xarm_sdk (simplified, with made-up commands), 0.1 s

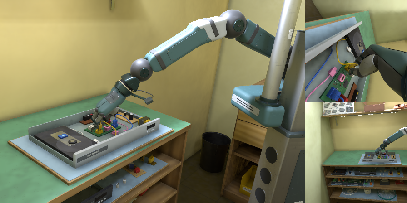R 52 751 56, 41 21 -89, -57 82 -6, 4, tips 15 33 124, 16 60 125, 6 44 68. Base. Camera -882 891 490, 89 -31 -33, -29 -95 10
arm.set_servo_cartesian([51.7, 750.7, 56.2, -176.0, 27.0, -143.5])
arm.set_gripper_position(34)
arm.move_thumb(14.7, 33.3, 124.3)
arm.move_index(16.1, 60.3, 125.4)
arm.move_middle(6.4, 44.1, 67.7)
base.move(0.0, 0.0, 0.0)

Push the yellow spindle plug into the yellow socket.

arm.set_servo_cartesian([52.5, 750.5, 54.9, -176.2, 27.4, -143.6])
arm.set_gripper_position(0)
arm.move_thumb(14.9, 37.2, 123.2)
arm.move_index(16.6, 56.2, 124.3)
arm.move_middle(6.3, 44.0, 68.3)
